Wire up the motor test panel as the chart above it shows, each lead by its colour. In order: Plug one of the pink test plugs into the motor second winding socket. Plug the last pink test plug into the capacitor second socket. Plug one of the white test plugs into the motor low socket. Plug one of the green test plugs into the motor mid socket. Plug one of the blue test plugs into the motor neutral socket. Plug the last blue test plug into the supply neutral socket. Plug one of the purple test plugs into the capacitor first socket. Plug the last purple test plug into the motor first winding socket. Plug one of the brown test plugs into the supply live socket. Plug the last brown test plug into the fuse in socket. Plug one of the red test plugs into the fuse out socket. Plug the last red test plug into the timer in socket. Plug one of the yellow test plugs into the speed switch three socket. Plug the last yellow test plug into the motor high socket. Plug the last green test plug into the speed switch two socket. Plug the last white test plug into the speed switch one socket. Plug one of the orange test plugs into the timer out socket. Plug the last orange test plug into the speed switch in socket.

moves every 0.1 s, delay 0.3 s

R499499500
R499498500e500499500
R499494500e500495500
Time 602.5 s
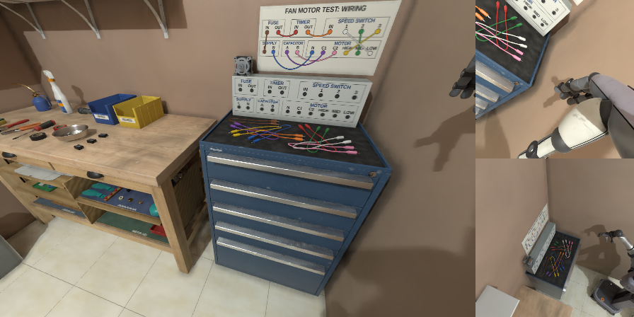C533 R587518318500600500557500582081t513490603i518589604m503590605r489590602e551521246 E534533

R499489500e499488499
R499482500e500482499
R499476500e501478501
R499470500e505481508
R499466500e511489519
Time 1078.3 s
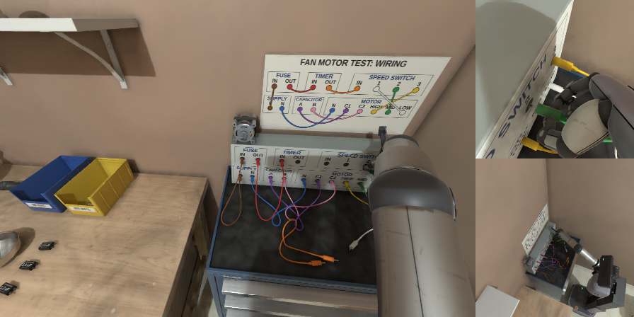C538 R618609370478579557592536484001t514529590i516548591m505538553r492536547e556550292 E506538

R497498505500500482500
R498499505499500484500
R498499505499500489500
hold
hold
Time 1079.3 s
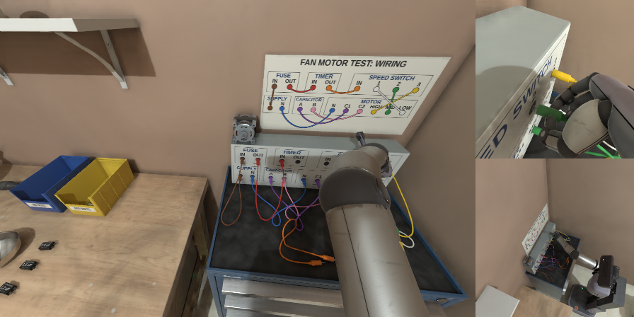C538 R619609371505582557598506483001t513529590i515548591m505538553r492536547e543554296 E506538

R498498507502500520500
R498498508502500521500
R499498508503499521500
R499498508503499519500
R498498508501499507500
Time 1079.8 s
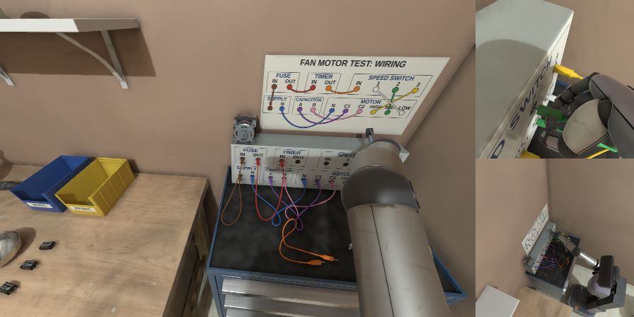C538 R618609372489580559595525483001t512529590i515548592m505538553r492536547e552552294 E506538

R497498509500499493500
R497498509499499482500
R496498509498499477500
R496498509498499476500
R496498509498499477500
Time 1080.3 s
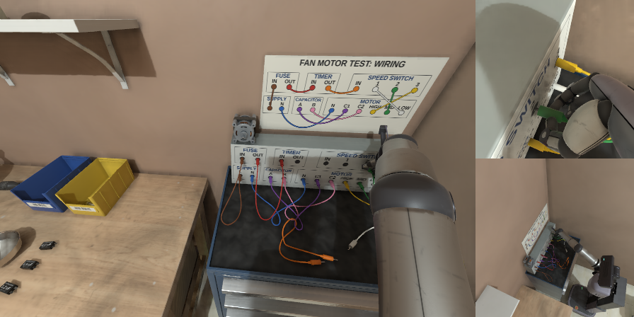C538 R618609373475576560589542484001t512529590i515548591m505538553r492536547e560553293 E506538

R496498509499499483500
hold
R497498509
hold
hold
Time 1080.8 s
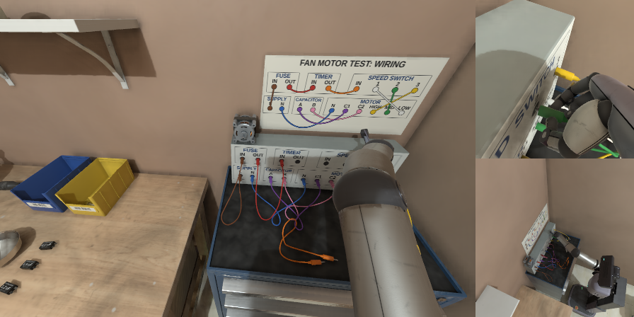C538 R619609373499582557598513483001t511530590i515548592m505538553r492536547e548554296 E506538

R497497508501500507500
R497497508502500515500
R497496508502499521500
R498496508503499522500
R498496508503499523500
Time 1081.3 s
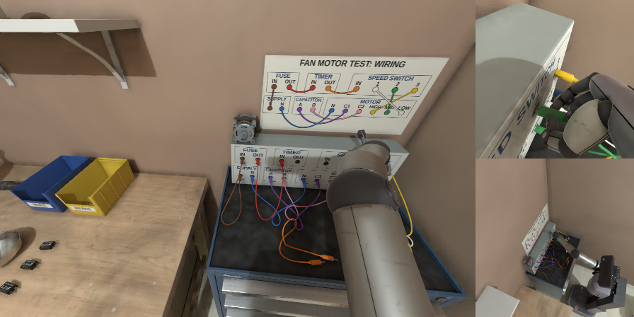C538 R619609373499582557598513483001t511530590i515548592m505538553r492536547e549554296 E506538

R498496508503499521500
R497496509502499508500
R496497509500499494500
R495497509499499482500e473502509
R495498509498499478500
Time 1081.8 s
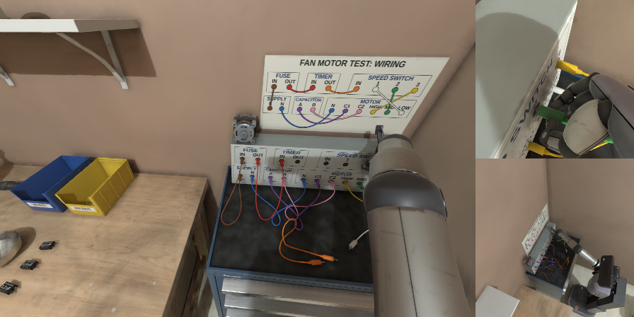C538 R618609373476577560590541483001t511530590i515548592m505538553r492536547e560553293 E506538

R495499509499499476500
R495499508499499477500
R495499508499499483500
hold
hold
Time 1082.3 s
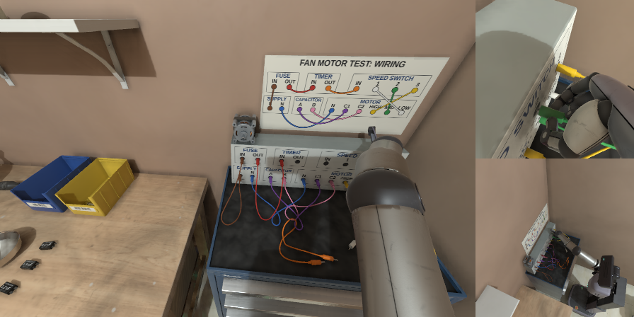C538 R618609373493581558596521483000t511530590i515548592m505538553r492536547e549554296 E506538

hold
hold
R498498507501499507500
R500498506502499514500
R501497506502499520500
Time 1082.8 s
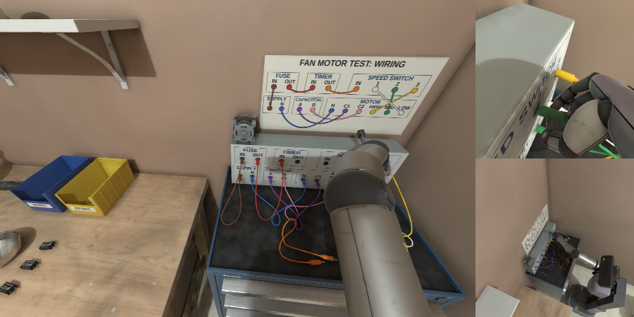C538 R618609373502582557598510483000t511530589i515548592m505538553r492536547e546555297 E506538

R501497506502499522500
R500497506502499523500
R500497506503499521500
R499497506502499509500
R498497506500499494500
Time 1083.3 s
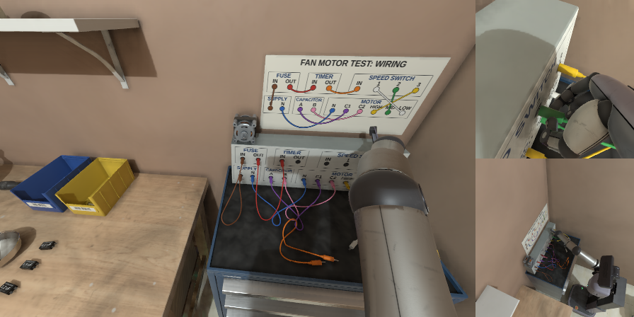C538 R619609373484579559593532483001t511529590i515548592m505538553r492536547e555553294 E506538

R497497506499499483500
R497498506498500478500
R497498506498500476500
R497499505498500477500
R497499505499499483500
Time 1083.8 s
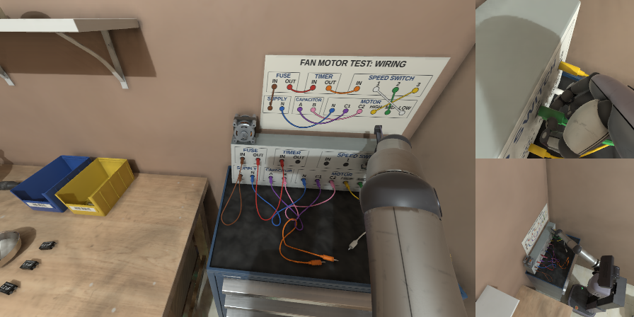C538 R619609374482578559593533484001t511529590i515548592m505538553r492536547e558553293 E506538

hold
hold
hold
hold
R498499501t505516491i503484489
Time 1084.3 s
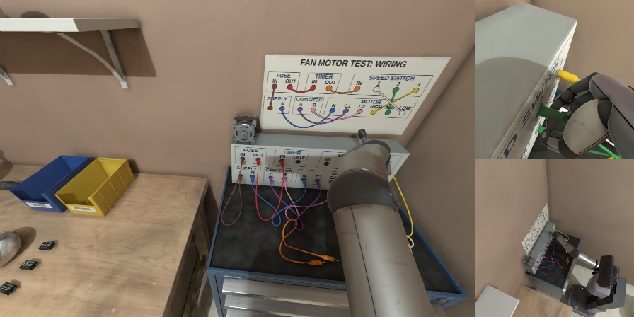C538 R619609374501582558598510483001t512529590i515547592m505538553r492536547e547555296 E506538

R497498497t504508496i502493495m500499504r500499503
R497497495t503499500i500503499m500500505r500500506
R497495494t502495501i499507500m500498507r500498508
R498490494t502495501i499507500m500500506
R499485491500499500500i498505500
R500482483499493501500i499501500
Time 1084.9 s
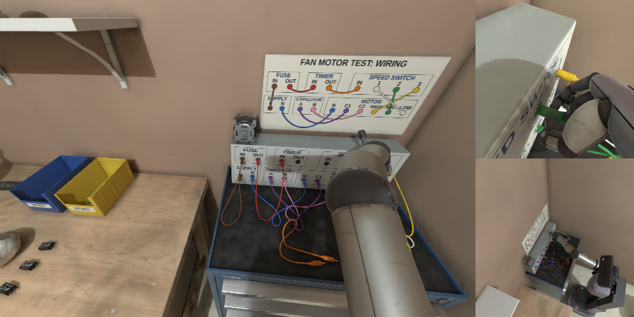C538 R618609372502582558598510484001t513529590i516549592m505537556r492535550e546554295 E506538

R501483474499486502500
R501486466499480504500t499500500
R500490461498477506500
R499495459498477508500
R499499459497477509500
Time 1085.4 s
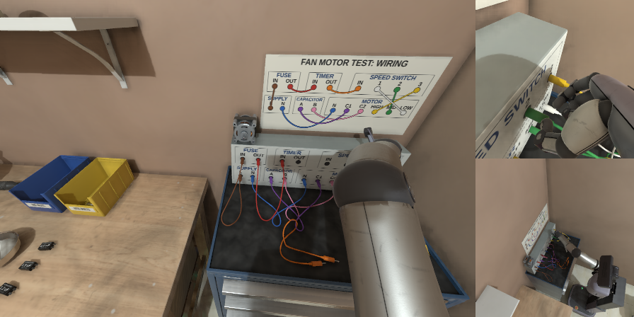C538 R619604367497582557599510490009t515524591i514555592m505537562r492534556e547545291 E506538

R499502459496477510500
R500504459495477510500
R499508460495477509500
R499511463496477506500
R497515471499477501500
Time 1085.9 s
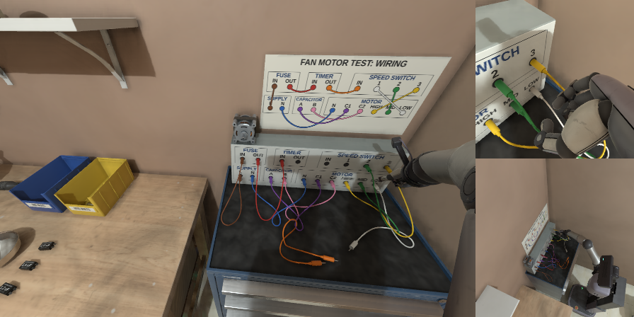C538 R618602351471582549595521521009t514524591i514555592m505537562r492534556e566528272 E506538

R496518479502477496500
R494520487505478493500
R493520493508479492500
R493520494508479492500
R493519494508478493500
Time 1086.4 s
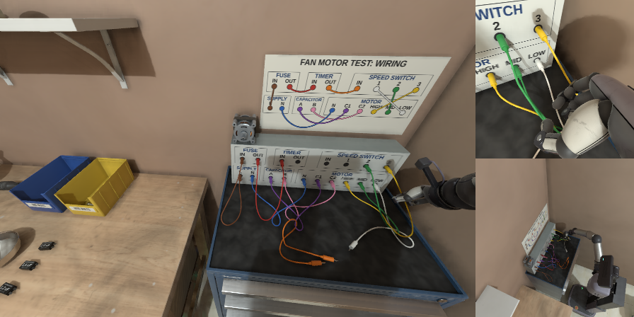C538 R617608336452582532581526553009t514524591i514555592m505537562r492534556e585530253 E506538

R494518492506477495500
R494516491506476496500
R494515490505476497500
R494515489504476498500
R494514489503476498500
